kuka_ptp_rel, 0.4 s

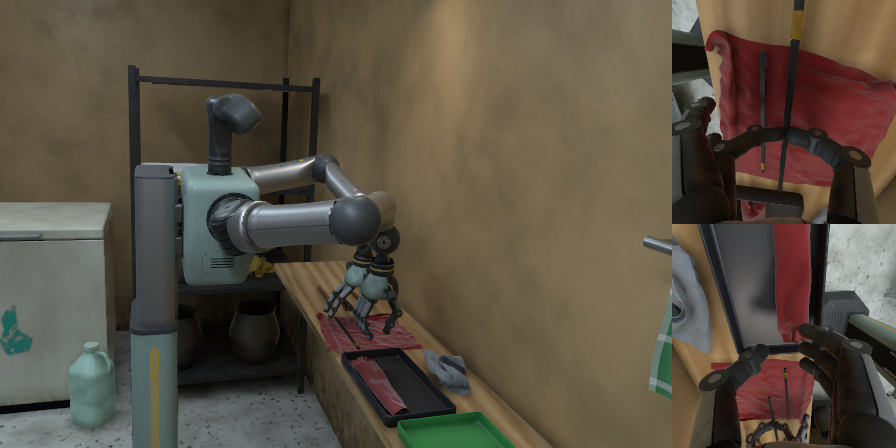R joints 118 60 -112 128 -84 12 -25, 414 -292 117, 0 0 -100, -100 -2 0, 34, tips 0 -27 145, 23 25 147, 0 25 147, -23 25 147. L joints 104 6 -109 98 -71 16 1, 454 -24 51, -8 -1 -100, 100 1 -8, 2, tips 0 12 128, 23 -82 143, 0 -7 130, -23 -83 143. Torso joints 711. Base. Camera -113 -1521 691, 30 93 -23, 95 -30 6

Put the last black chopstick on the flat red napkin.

R: GRIP(34.6)
L: PTP_REL {A1 -1.96, A2 -5.03, A3 -0.16, A4 -4.44, A5 0.50, A6 -0.57, A7 0.84}
L: GRIP(0.0)
